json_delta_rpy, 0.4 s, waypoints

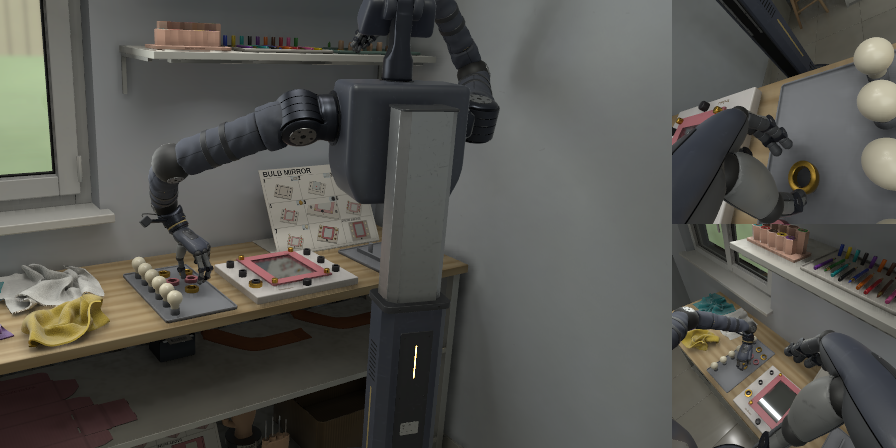R 288 -28 1459, -32 38 -87, 76 65 0, 96, tips 15 -12 123, 21 106 124, 4 106 125, -13 107 122, -28 104 102. L 378 440 810, 0 -1 -100, 69 72 -1, 46, tips 15 -16 124, 24 -78 126, 6 -77 126, -10 -40 65, -21 -39 60. Base. Camera -1414 618 1503, 91 -30 -28, -30 -95 5

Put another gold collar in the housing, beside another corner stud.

{"right": {"position": {"x": 0.0, "y": -0.2, "z": 0.0}, "thumb": {"thumb_x": 0.0, "thumb_y": 0.1, "thumb_z": 0.0}}, "left": {"position": {"x": 0.2, "y": 1.5, "z": -3.2}, "rotation": {"roll": 0.3, "pitch": -0.1, "yaw": 0.0}, "thumb": {"thumb_x": 0.1, "thumb_y": 0.1, "thumb_z": 0.0}, "index": {"index_x": 0.0, "index_y": 0.2, "index_z": 0.0}, "middle": {"middle_x": 0.1, "middle_y": 0.3, "middle_z": -0.4}, "ring": {"ring_x": 0.0, "ring_y": 0.0, "ring_z": 1.4}, "little": {"little_x": 0.4, "little_y": -0.1, "little_z": 0.1}}}
